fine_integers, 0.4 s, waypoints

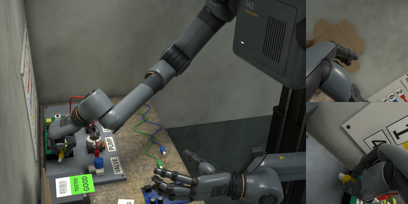R 649 -241 61, 0 -29 -96, 96 -27 8, 1, tips 29 33 123, 24 57 124, 6 44 66, -13 41 59. L 446 138 218, 47 -88 8, -88 -47 -4, 96, tips 17 13 122, 29 -106 123, 6 -107 125, -18 -107 121. Base. Camera 788 773 788, -36 -80 -49, -92 40 2
64903,-24065,6086,23172,17353,-2591,104,2889,3306,12319,2442,5712,12395,560,4407,6590,-1331,4061,5876,44610,13755,21848,14761,-9324,16373,9600,1684,1264,12196,2906,-10596,12350,560,-10688,12460,-1799,-10703,12099,0,0,0

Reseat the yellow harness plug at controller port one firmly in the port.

64880,-24473,9596,20645,17975,-5744,0,3066,6065,11121,2264,3157,11053,560,4409,6662,-1325,4064,5866,44619,13771,21840,14759,-9323,16374,9600,1684,1261,12197,2905,-10594,12350,560,-10686,12460,-1800,-10705,12098,1,0,0
